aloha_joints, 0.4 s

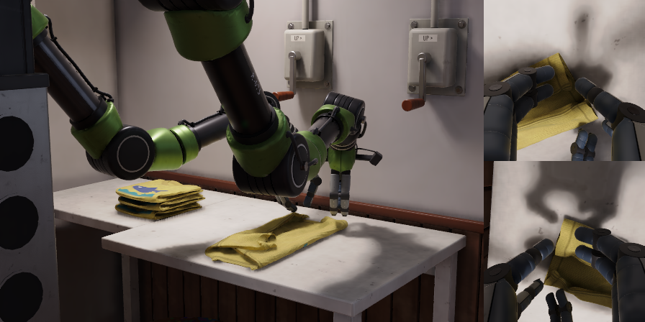R joints -13 34 70 15 -59 162, 731 -42 51, 8 8 -99, -87 -48 -11, 23, tips 0 -20 145, 12 20 147, -12 19 147. L joints -11 31 74 15 -60 162, 719 58 45, 9 -8 -99, 88 -47 11, 23, tips 0 21 145, 12 -19 147, -12 -19 147. Torso joints 551. Base. Camera -561 -830 431, 76 62 -18, 63 -77 -1
[-0.199, 0.539, 1.289, 0.269, -1.054, 2.820, 0.18, 0.000, 0.021, 0.145, 0.012, -0.019, 0.147, -0.012, -0.019, 0.147, -0.221, 0.591, 1.219, 0.262, -1.038, 2.819, 0.18, 0.000, -0.020, 0.145, 0.012, 0.020, 0.147, -0.012, 0.019, 0.147, 0.551, 0.000, 0.000, 0.000]

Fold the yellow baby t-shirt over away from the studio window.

[-0.200, 0.548, 1.240, 0.262, -1.017, 2.812, 0.18, 0.000, 0.021, 0.145, 0.012, -0.020, 0.147, -0.012, -0.020, 0.147, -0.231, 0.595, 1.165, 0.263, -0.986, 2.801, 0.18, 0.000, -0.020, 0.145, 0.012, 0.020, 0.147, -0.012, 0.020, 0.147, 0.551, 0.000, 0.000, 0.000]
